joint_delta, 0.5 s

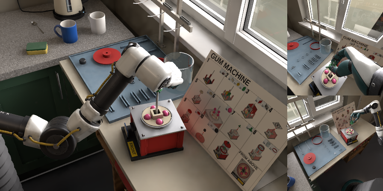R joints 58 46 76 66 -95 8, 573 -452 270, 8 46 -88, 100 -1 9, 9, tips 18 36 124, 25 60 125, 7 59 125, -10 43 56, -22 42 51. Torso joints 362. Base. Camera -37 -1049 969, 51 55 -66, 74 -68 0

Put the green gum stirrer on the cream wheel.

R397495536478562484491t502519492i496486494m499486493r500500500l500500500 B500500500
